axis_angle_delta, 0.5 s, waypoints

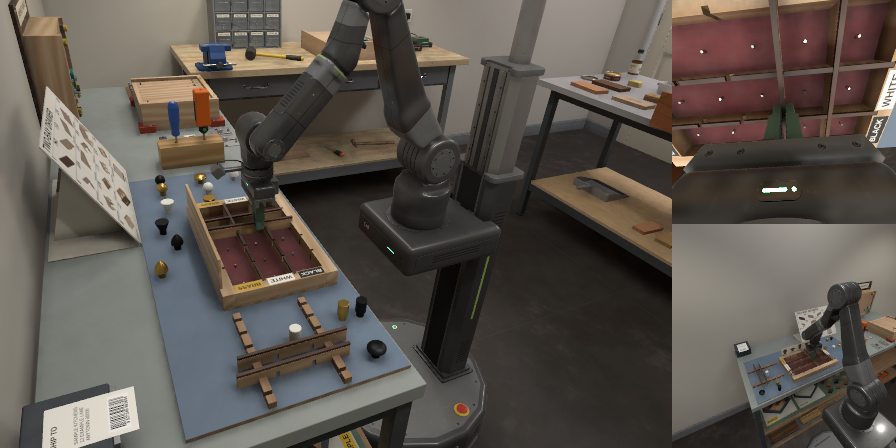R 485 -48 57, 0 -1 -100, -1 -100 1, 5. Base. Camera 781 896 660, -40 -75 -52, -90 44 6

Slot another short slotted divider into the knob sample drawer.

position: 0.0 0.0 -1.5; rotation: 0.99 0.02 -0.11 0.4; gripper: 0.0
base: 0.0 0.0 0.0
